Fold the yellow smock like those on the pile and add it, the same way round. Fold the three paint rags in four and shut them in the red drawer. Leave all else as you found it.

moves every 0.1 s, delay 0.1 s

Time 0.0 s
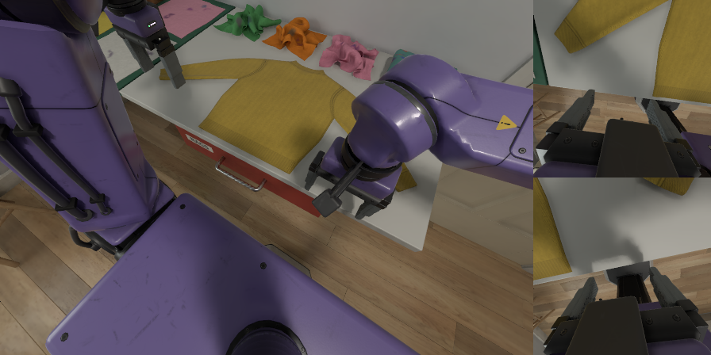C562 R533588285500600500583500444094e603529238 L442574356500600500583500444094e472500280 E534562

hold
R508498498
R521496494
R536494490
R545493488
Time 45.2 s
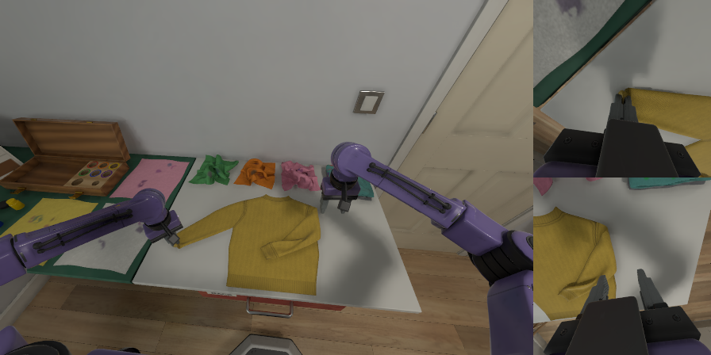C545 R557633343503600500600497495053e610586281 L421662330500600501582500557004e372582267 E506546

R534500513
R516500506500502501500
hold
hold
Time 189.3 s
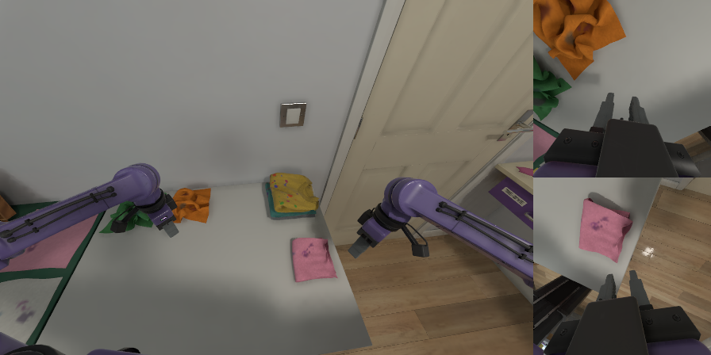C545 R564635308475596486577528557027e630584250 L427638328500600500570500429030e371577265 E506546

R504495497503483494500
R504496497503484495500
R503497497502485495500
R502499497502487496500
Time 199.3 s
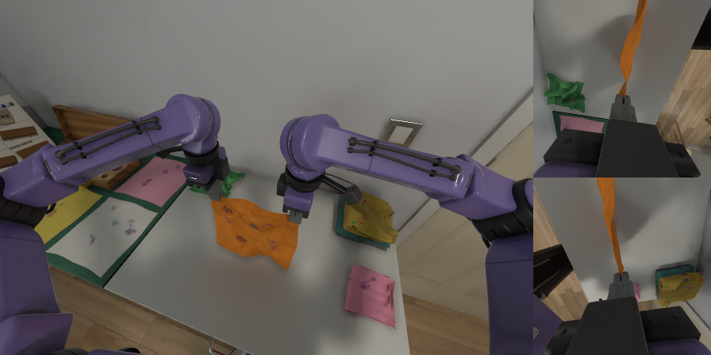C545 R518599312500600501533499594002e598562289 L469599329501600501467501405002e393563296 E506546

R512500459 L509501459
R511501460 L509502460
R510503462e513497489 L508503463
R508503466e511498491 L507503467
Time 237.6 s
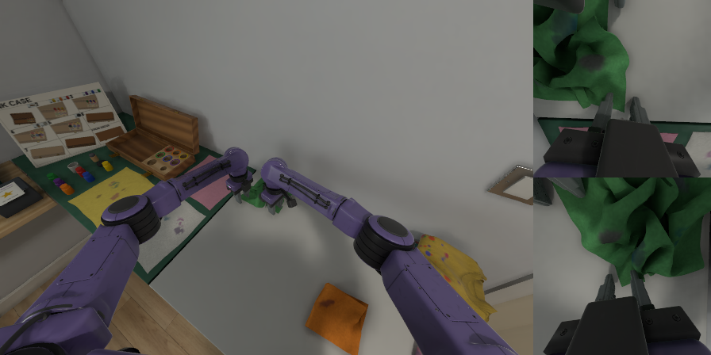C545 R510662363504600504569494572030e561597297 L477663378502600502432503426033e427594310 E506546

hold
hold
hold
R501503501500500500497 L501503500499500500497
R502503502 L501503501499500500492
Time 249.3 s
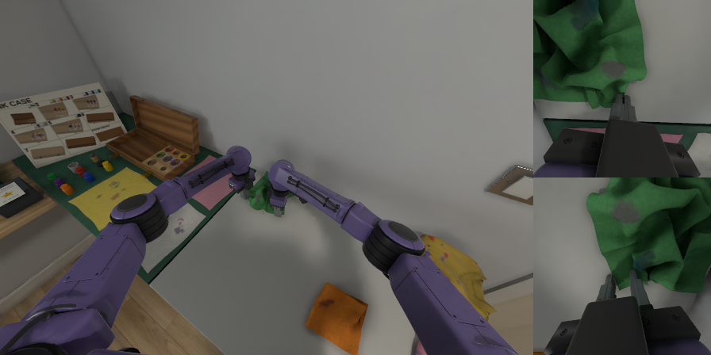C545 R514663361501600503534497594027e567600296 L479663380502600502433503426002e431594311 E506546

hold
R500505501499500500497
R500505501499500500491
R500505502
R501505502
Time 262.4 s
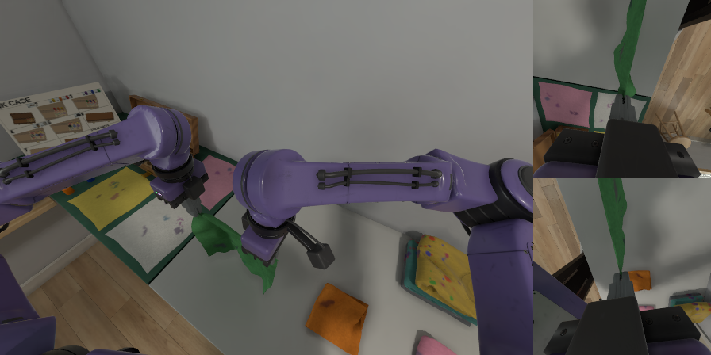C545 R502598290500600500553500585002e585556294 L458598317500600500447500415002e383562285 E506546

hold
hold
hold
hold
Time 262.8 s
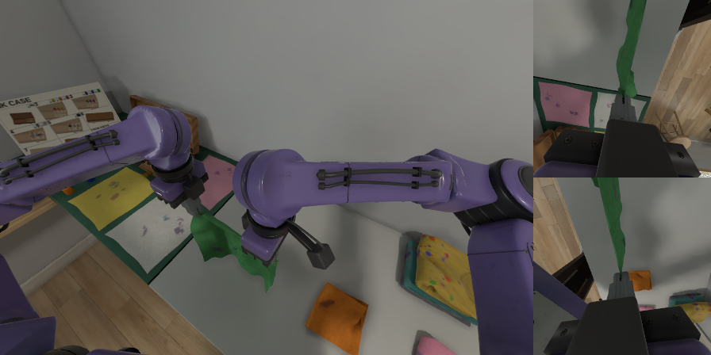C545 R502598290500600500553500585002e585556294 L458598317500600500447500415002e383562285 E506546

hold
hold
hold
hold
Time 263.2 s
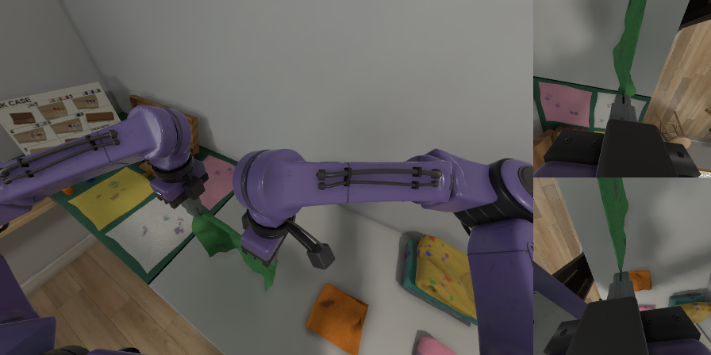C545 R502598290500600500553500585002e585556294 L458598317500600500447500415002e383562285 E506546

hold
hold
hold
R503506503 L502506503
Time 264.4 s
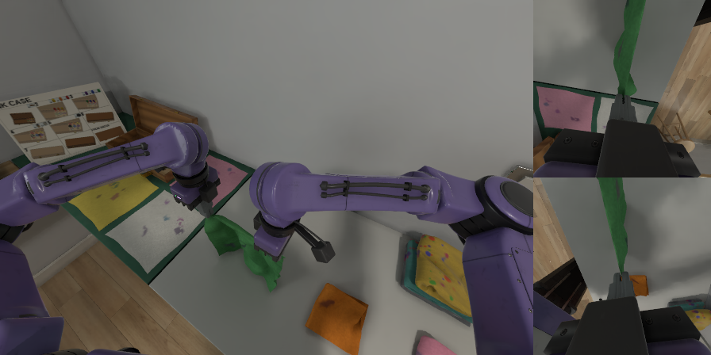C545 R507609297500600500553500585002e590566294 L463609324500600500447500415002e387567290 E506546

R513522520 L512521520
R514521521 L513521522
R515521523 L514521523
R515520523e509520495 L515521524
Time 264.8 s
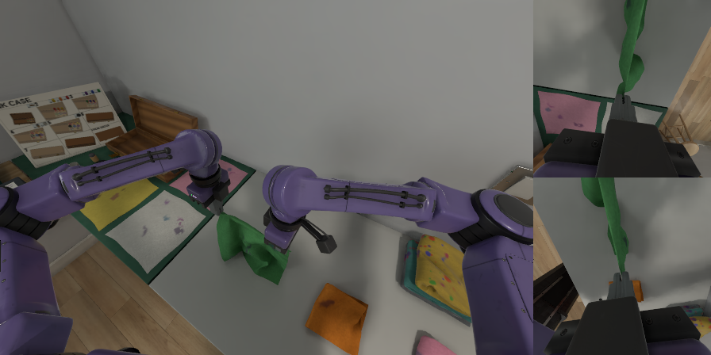C545 R511617304500600500553501585002e594573293 L467617331500600500447499415002e392571296 E506546

R515521524e508521495 L515520525
R515520524e507519495 L514520525
R516520525e508517494 L514520525
R515519524e508515494 L514520524
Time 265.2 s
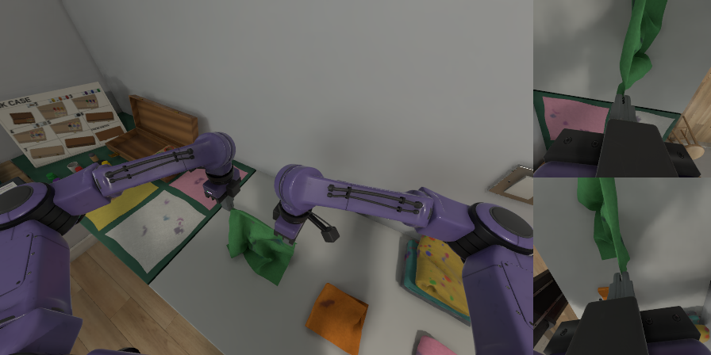C545 R517625312500600500553501585002e597580291 L473625340500600499447499415002e399574301 E506546

R515519523e505515495 L514519523
R515518522e504515495 L514518522
R514517521 L513517522
R513515521 L513515521
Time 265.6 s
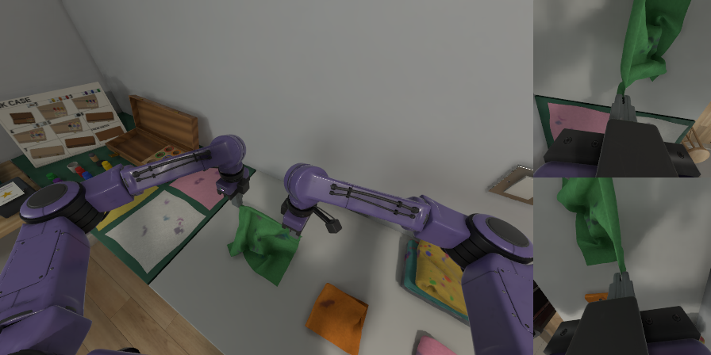C545 R522632321500600499553501585002e599586289 L478632348500600499447499415002e406578305 E506546

R513515520 L512515520
R512514519 L511514519e519510507
R511512518 L510512518e518510506
R510511517 L509511517
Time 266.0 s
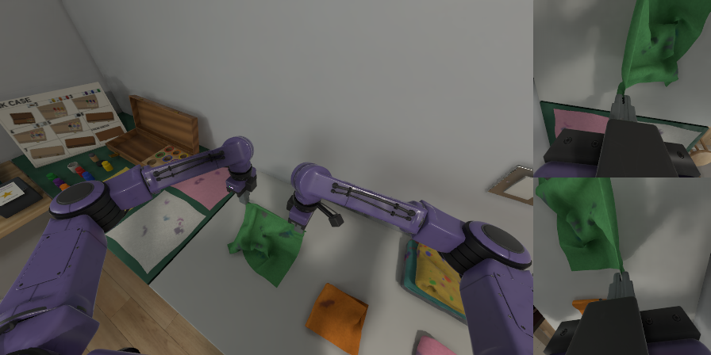C545 R527638328500600500553500585002e600589287 L483638356500600499447499415002e414582308 E506546

R509509515 L508509515
R506506509 L506505510
hold
L500500501
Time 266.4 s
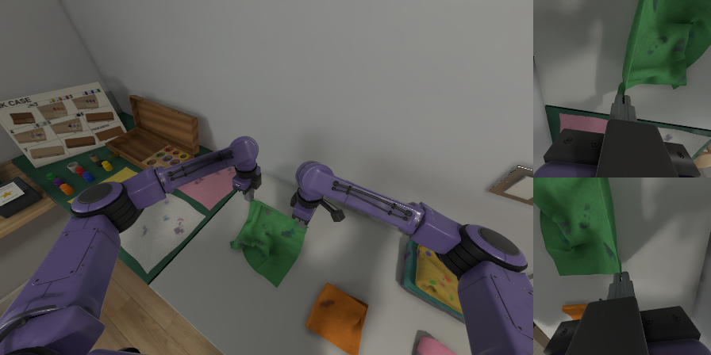C546 R530641333500600500553501585002e600591287 L486641361500600500447500415002e419584310 E506546

hold
hold
hold
R500488499e500496501 L499489499
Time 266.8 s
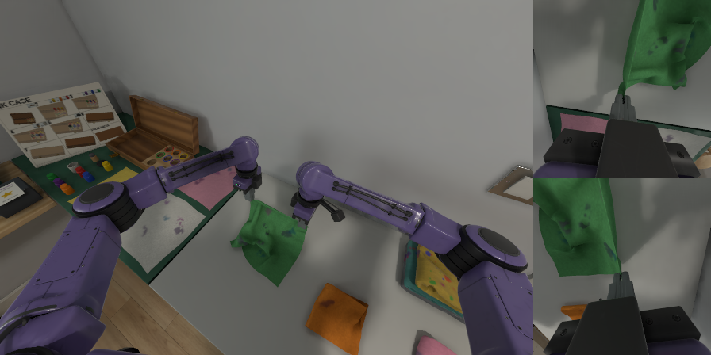C545 R530642334500600500553500585002e600591287 L486642361500600500447500415002e420584310 E506546

R499476497e501490502 L498477497
R498466495e502482503 L497466495500500500500
R496463493e501479504 L495462493
R495461491e499475505 L494460491
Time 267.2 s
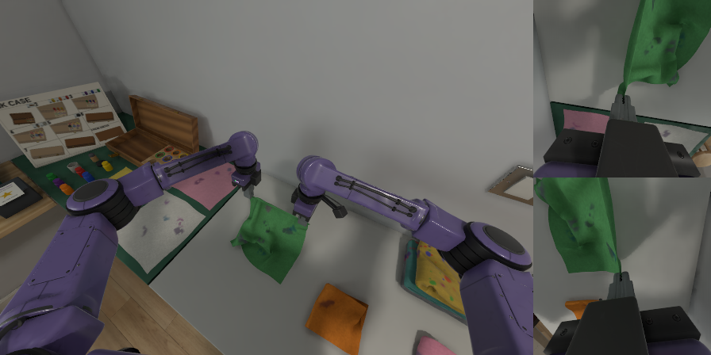C545 R530635333499600500553500585002e600588287 L486635360500600500447500415002e418581310 E506546

R493460488e499474504 L493459489
R491458484e498470504 L491457485
R488456480 L488455480
R485456475 L484455474
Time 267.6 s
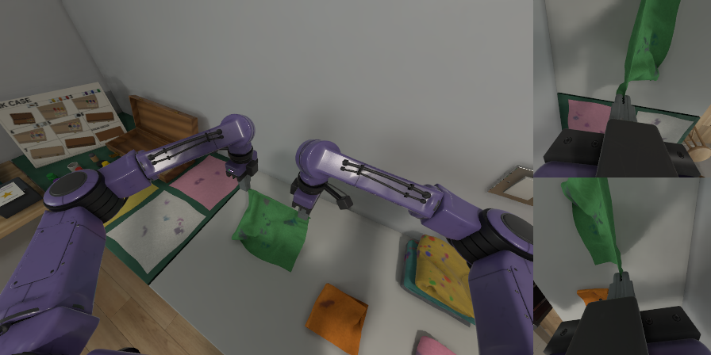C546 R528622329500600500553500585002e600579289 L484623357500600500447501415002e414573309 E506546

R482457471e493466502 L481456470e477476487
R480462466e492470502 L479461467e475480484
R479467464e490472502 L477466464e473482481
R477472461e488472501 L475471460e471483478
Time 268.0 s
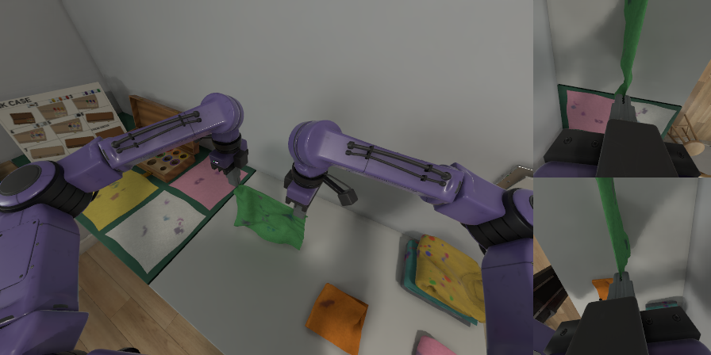C545 R521604319500600500553500585002e598567290 L477605347501600501447501415002e405565304 E506546

R475476458e485473502 L474475457e469485474
R474483456e483476502 L473482456e469490473
R474489457e482480503 L473488457e470495472
R475496459e481485504 L474495459
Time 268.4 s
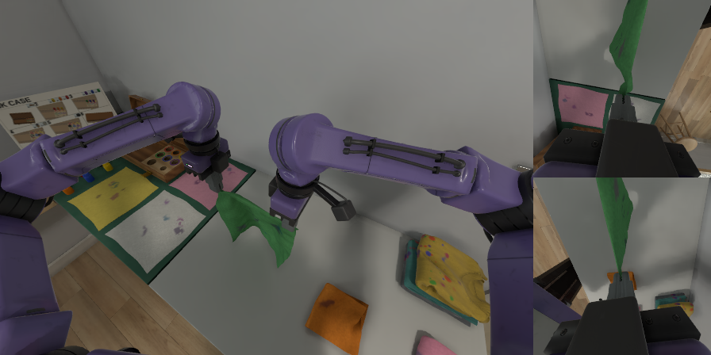C545 R512595304500600500553500585002e593557290 L468595332501600501447501415002e394559295 E506546

R476499461e480488504 L476499461
R478501463e479490504 L477501463
R479502465e479491504 L479502465
R480503468e479492504 L480502468
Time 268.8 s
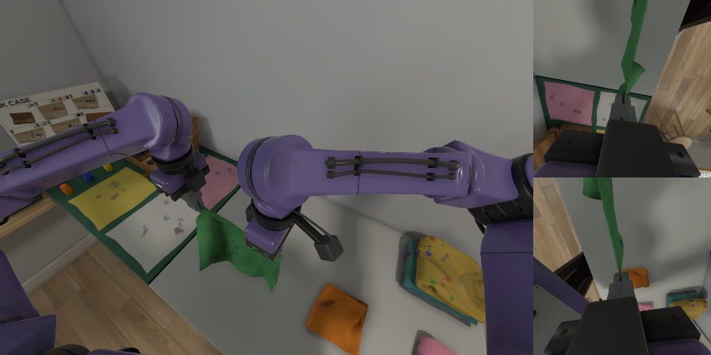C545 R503594289500600500553500585002e586551292 L459594317501600501447501415002e384560285 E506546

R483503473e481493503 L483503472
R489502483 L488502482
R495501492
hold
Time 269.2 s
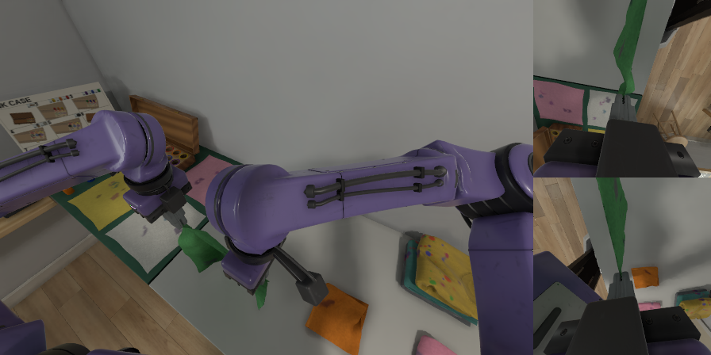C545 R497595280500600500553500585002e579548293 L453595307501600500447501415002e377562277 E506546

hold
hold
L500500499
hold
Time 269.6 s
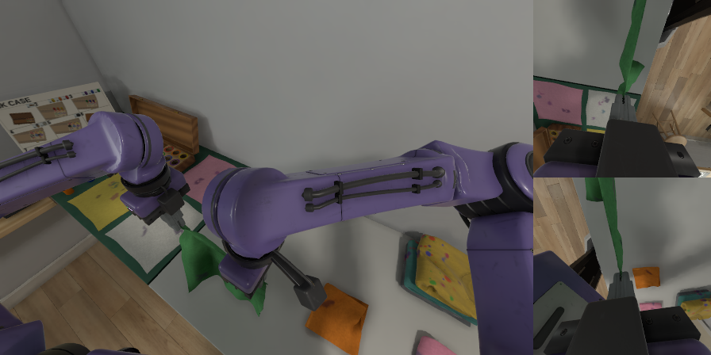C546 R496595279500600500553500585002e579548293 L452595307500600500447500415002e377562276 E506546

hold
hold
hold
hold
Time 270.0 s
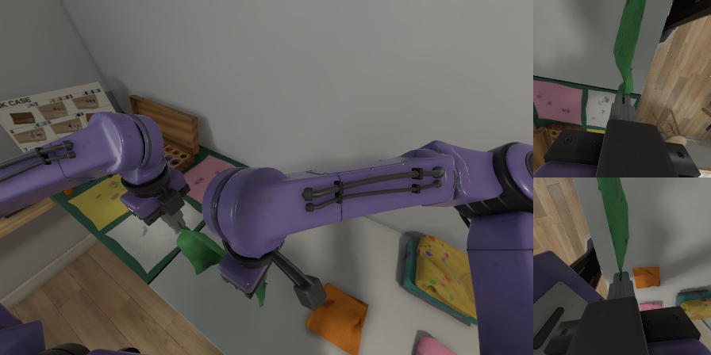C545 R496595279500600500553500585002e579548293 L452595307500600500447500415002e377562276 E506546

hold
hold
hold
hold
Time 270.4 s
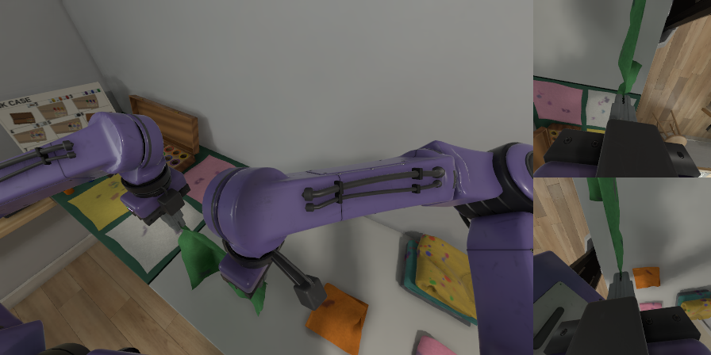C545 R496595279500600500553500585002e579548293 L452595307500600500447500415002e377562276 E506546

hold
hold
hold
hold
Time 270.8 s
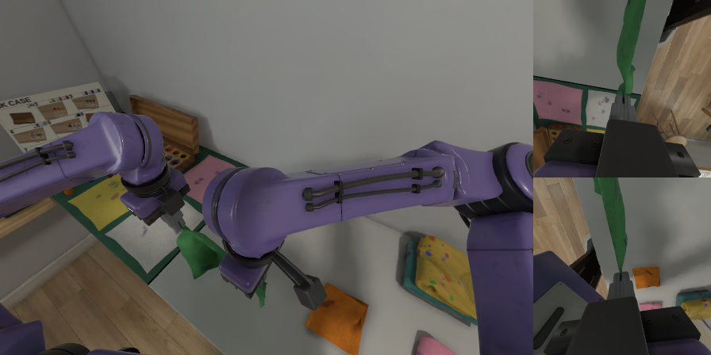C545 R496595279500600500553500585002e579548293 L452595307500600500447500415002e377562276 E506546

hold
hold
hold
hold
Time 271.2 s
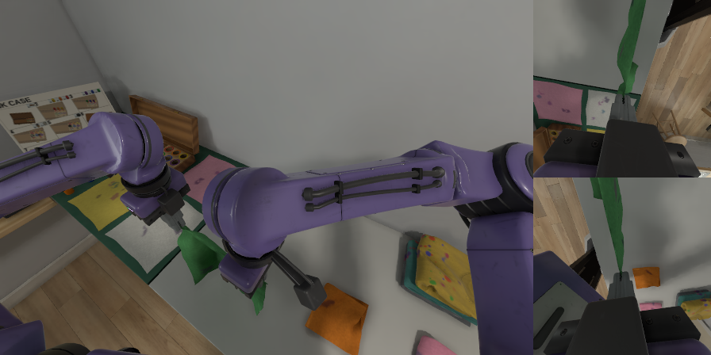C545 R496595279500600500553500585002e579548293 L452595307500600500447500415002e377562276 E506546

hold
hold
hold
hold
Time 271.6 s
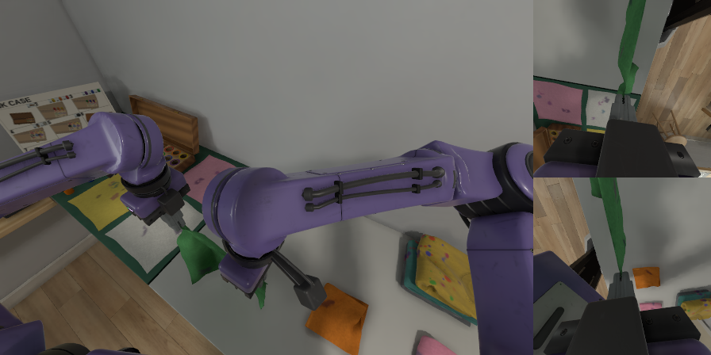C545 R496595279500600500553500585002e579548293 L452595307500600500447500415002e377562276 E506546

hold
hold
hold
hold
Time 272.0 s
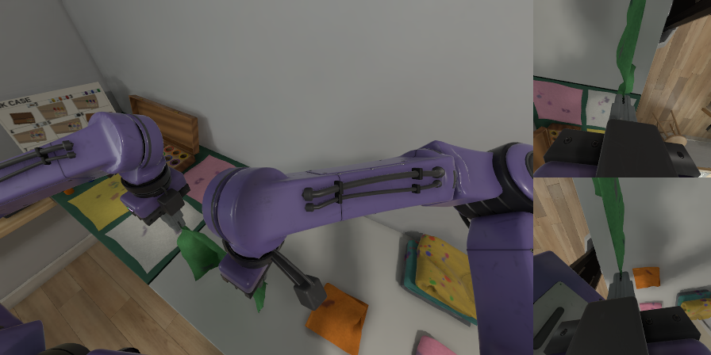C545 R496595279500600500553500585002e579548293 L452595307500600500447500415002e377562276 E506546

hold
hold
hold
hold
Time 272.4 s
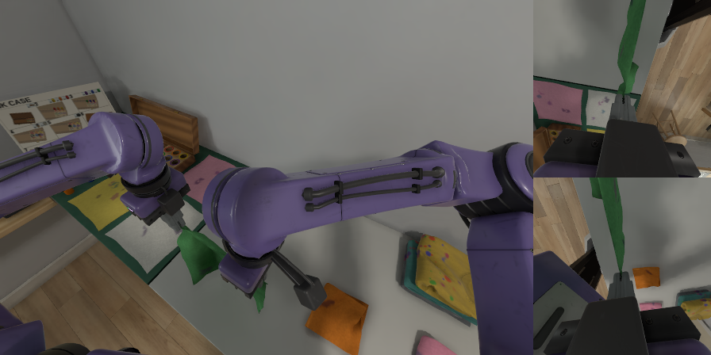C545 R496595279500600500553500585002e579548293 L452595307500600500447500415002e377562276 E506546

hold
hold
hold
hold
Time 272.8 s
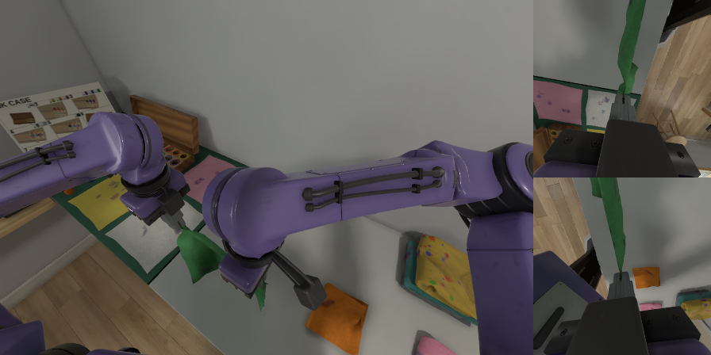C545 R496595279500600500553500585002e579548293 L452595307500600500447500415002e377562276 E506546

hold
hold
hold
hold
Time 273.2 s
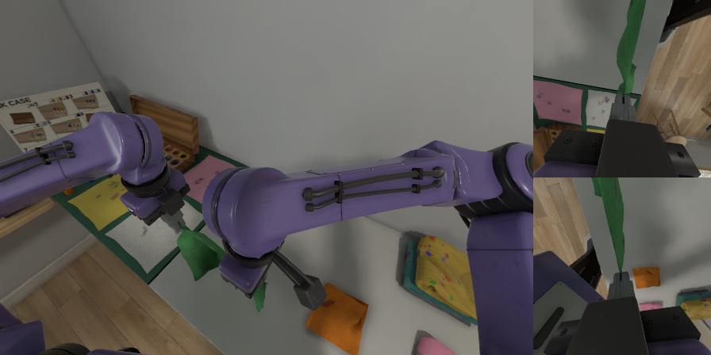C545 R496595279500600500553500585002e579548293 L452595307500600500447500415002e377562276 E506546

R501510501 L501509502
R503519504 L502518504
R506524508e506519505 L504524508
R508522513e509520504 L507522513
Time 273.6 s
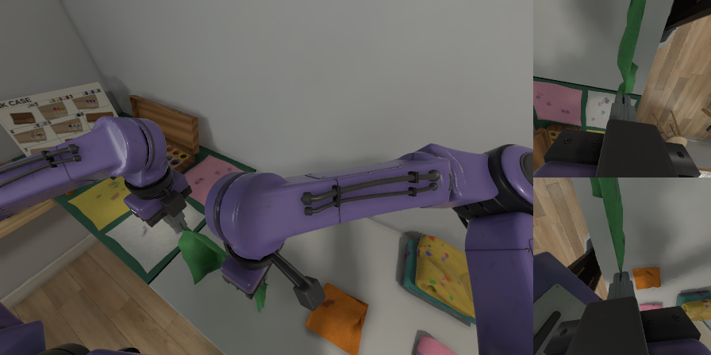C545 R497598280500600500553500585002e579550294 L453598307500600500447500415002e377563277 E506546

R513519520e514520502 L512519521
R517516526e519519499 L517516527
R520513531e523518497 L520514532
R522512534e522519496 L521512534
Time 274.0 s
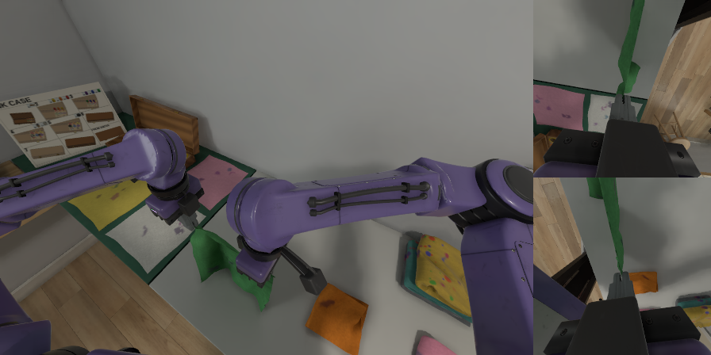C545 R501606286500600500553500585002e584558295 L456606314500600499447499415002e381565282 E506546

R522511534e521516495 L521511534
R521512533e518516495 L520511534
R520512532e516516495 L519512533
R519513531e515516495 L518513531
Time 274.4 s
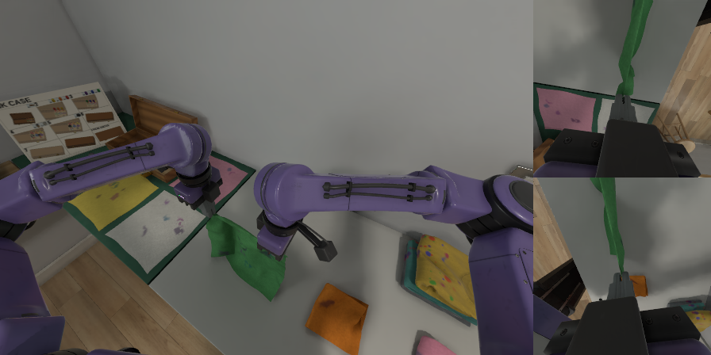C545 R508610298499600499553501585002e592564293 L464610326500600499447499415002e388566292 E506546

R518514529e511517496 L517514528
R517514526 L516514526
R514513523 L514513523
R512511519 L512511520
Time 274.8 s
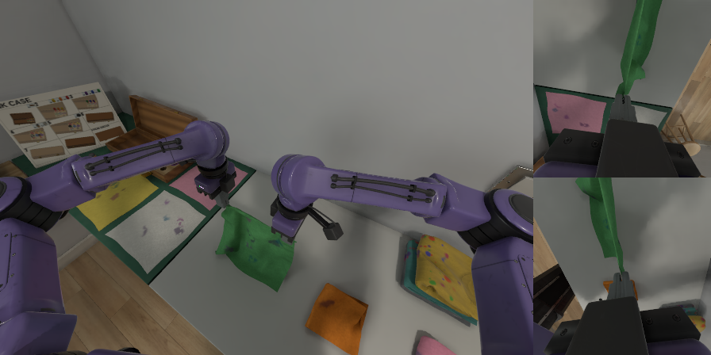C545 R515616309500600499553501585002e597571291 L471615336500600499447499415002e396568299 E506546

R507507512 L507507513
hold
R501500501
hold
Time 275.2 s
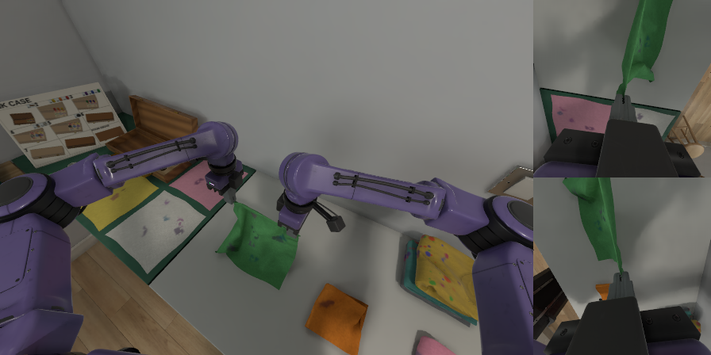C546 R518619314500600500553500585002e598573290 L474619342500600500447500415002e400570302 E506546

hold
R502500500500501500500 L502500501500501500500
R508501502500505500500 L510501508500504500500e511504507
R515503505500509500500 L520502516500507500500e523507514
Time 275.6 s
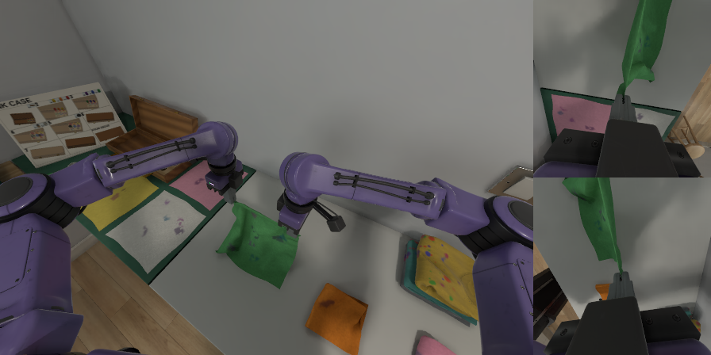C545 R518619314500600500553500585002e599573290 L474619342500600500447500415002e400570302 E506546

R523508510500510500500 L529505524500510500500
R530514515500509500500 L535508527501510500500
R535524522e519519486 L537517528
R536531527500501499500e516525487 L536526527501501500500
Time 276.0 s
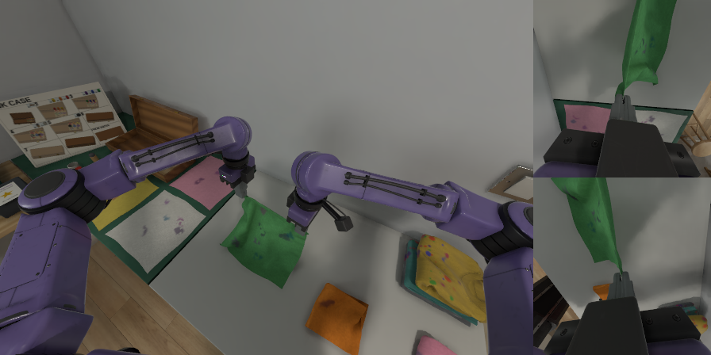C545 R526621317499600500562500578002e604574287 L483620349500600499438499422002e411572308 E506546

R534534530500496499500e511528489 L530534525501496500500
R530534530500492499500 L524537522501493500500
R524531527500490500500 L517537517501491500500
R519527522501491500500 L512533512501491500500e518516502
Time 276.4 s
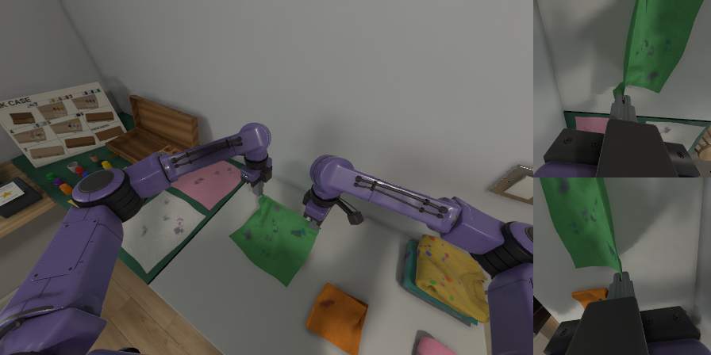C545 R538632327500600499560501580002e608583282 L495631358500600499440499420002e425577312 E506546

R511517514501494500500 L507522507501493500500e510513500
R505508506
hold
hold
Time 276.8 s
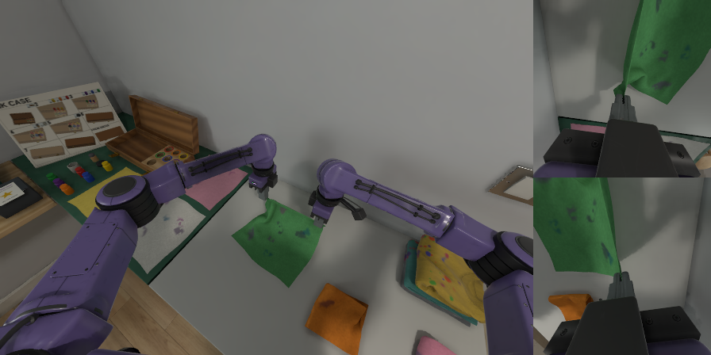C546 R543640333500600500553500585002e609588281 L499640361500600499447499415002e430582312 E506546

hold
hold
hold
R503502501503504498500 L507503507503504498500
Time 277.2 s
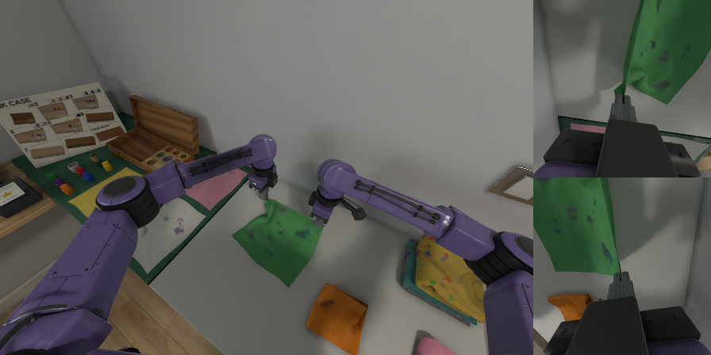C545 R543640333500600500553500585002e609588281 L499640361500600500447500415002e430582313 E506546

R506505502506508495500 L514506514506508496500
R509508503508512493500 L522509520509512494500
R511510503509513492500e502502498 L525509522510513492500
R510509503509513493500e501505498 L525509522510513492500
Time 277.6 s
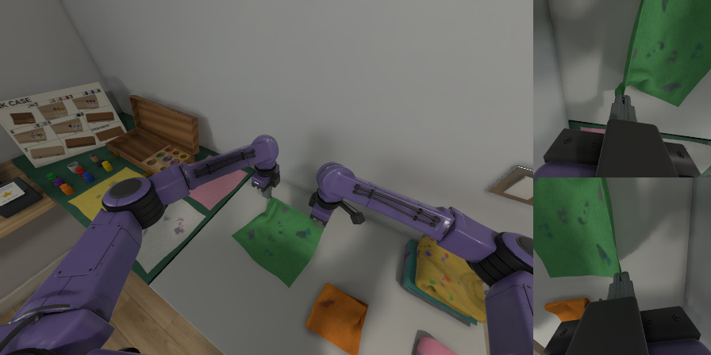C545 R545642334505600506560493580002e610588281 L503642365504600505440506420002e433584313 E506546

R509508502508512494500e502502498 L522508519509512493500
R505505501505508496500e501501499 L514505513
Re500500500 L507502506503504498500
hold
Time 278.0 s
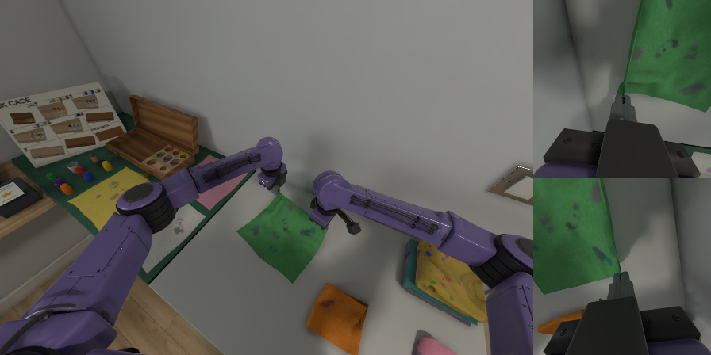C545 R548644335514598514570480569002e610588280 L511644372514598513431519431002e437587312 E506546

hold
hold
R495493493 L494493493500499500500
R490487486499499501500 L488487486499499501500
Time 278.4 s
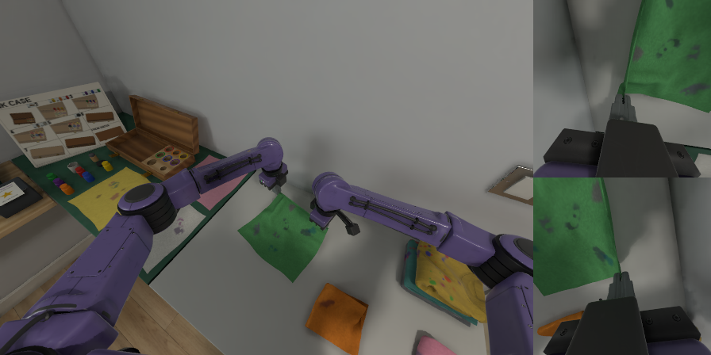C545 R548645335515598514570480568002e610589280 L511645372515598514430520432002e438587312 E506546

R484483480498499502500 L482483479498499502500e475493499
R481485477497498503500 L479485476497499503500e475493498
R479489475496499503500 L477489474496498503500e472493496
R478494474496499503500 L475494472496498504500e472495495
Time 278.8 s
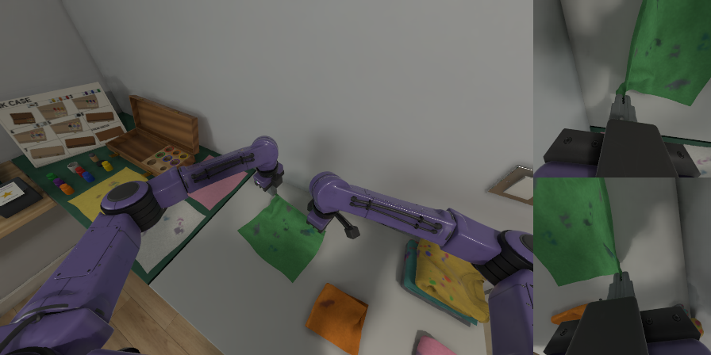C545 R543640329512598513569482570002e610586281 L506640366513598513431518430002e430585312 E506546

R476502472496499503500 L473502470496499504500
R473510471497498503500 L471509469496499504500
R473517471497498502500e488511507 L470516469496499503500
R474521472497499502500e488515506 L471521470497499503500
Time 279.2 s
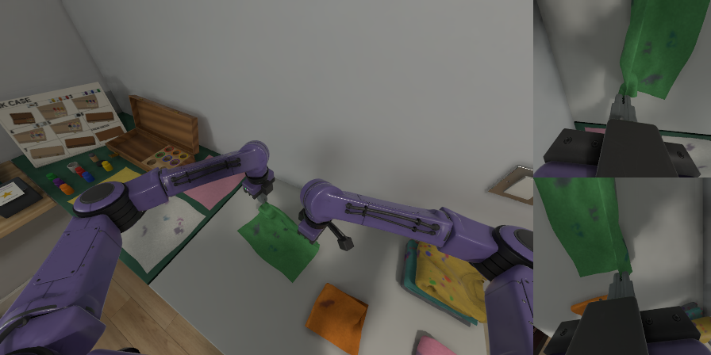C545 R534639319508599509569488572002e608585283 L497639356509599509431513428002e418584310 E506546

R477523475498499502500e487517505 L474524473498499502500
R480524478e488516504 L477525476
R483525481e489516503 L481526479499499501500
R485526483500499500500e490517502 L483527481
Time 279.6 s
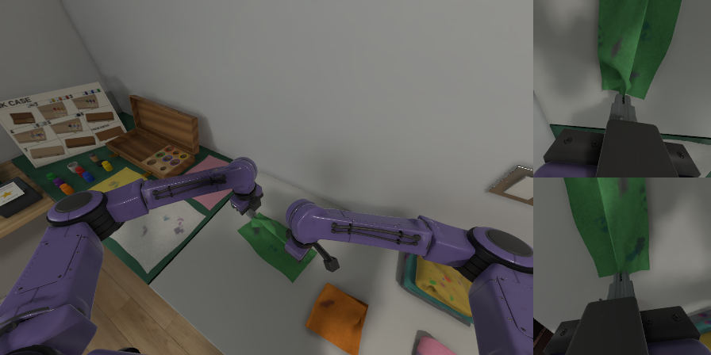C545 R525648310506600506568491573002e603591285 L487647346506600507432509427002e408586305 E506546

R488525486 L486526484
R490523488 L489523487500499500500
R494515493 L493515492
hold
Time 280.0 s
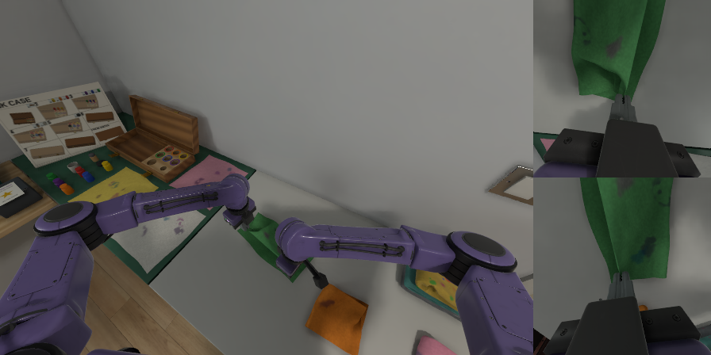C545 R521656305506600506567491573002e599596286 L482656340506600506433509427002e403590302 E506546

hold
hold
L500500500
R500500499500499500500 L499500499
R499500499 L497501498500499500500
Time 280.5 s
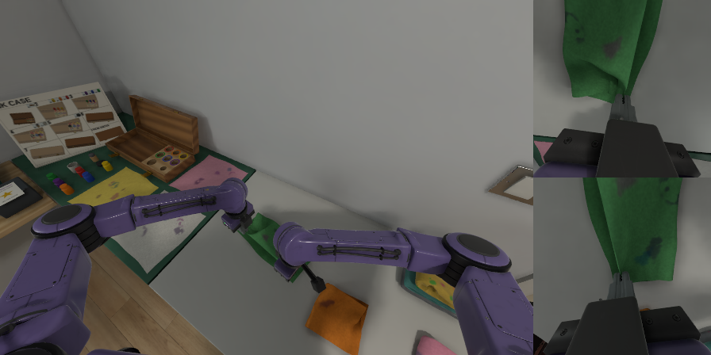C545 R519658304506600507567491573002e599597286 L481658339506600506433509426002e402590301 E506546

R498501499500498500500 L495501497500498500500
R498501499500497500500 L493501495500497500500e494503495
R498501499500497500500 L493501495500497500500
R498501499500497500500 L493501495500497500500
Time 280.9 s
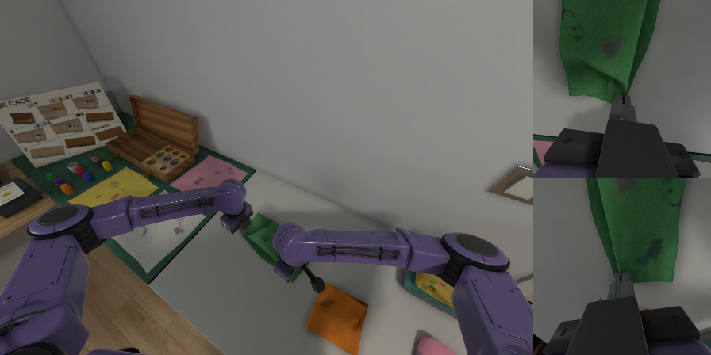C545 R519659303506600507565491575002e598597286 L479659338506600506435509425002e400591300 E506546

R498501499 L495500497
hold
hold
hold
